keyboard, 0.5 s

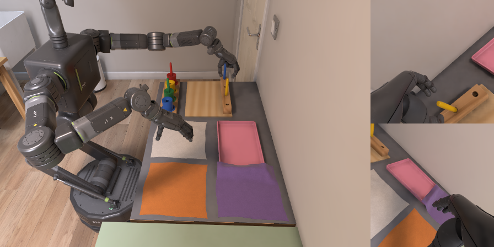R -68 679 688, 0 100 0, 99 0 12, 96, tips 15 -12 123, 21 106 124, 4 106 125, -13 107 122, -28 104 102. L 190 710 1158, -1 100 1, -99 -1 15, 45, tips 15 -17 125, 24 -77 126, 6 -77 126, -10 -40 66, -22 -39 60. Base. Camera 891, -2 67 74, 100 4 0

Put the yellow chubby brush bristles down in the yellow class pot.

L> d1 f33 w1 x8 thumb 0 -4 -1 index 0 5 -1 middle 0 4 0
